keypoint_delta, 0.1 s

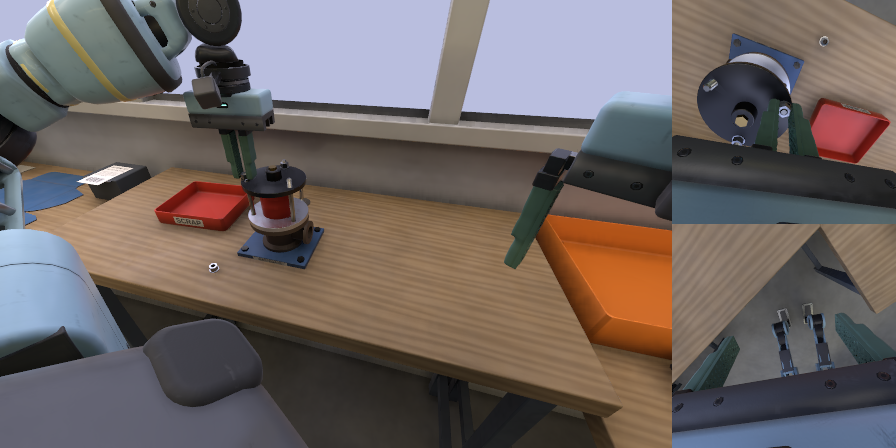R 196 150 128, 0 100 0, 70 0 -71, 110. L -153 189 417, 0 100 0, -99 0 15, 12. Camera 357, 0 58 81, 100 0 0

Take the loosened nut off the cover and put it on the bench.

R501500500 L501499500512501489486501511
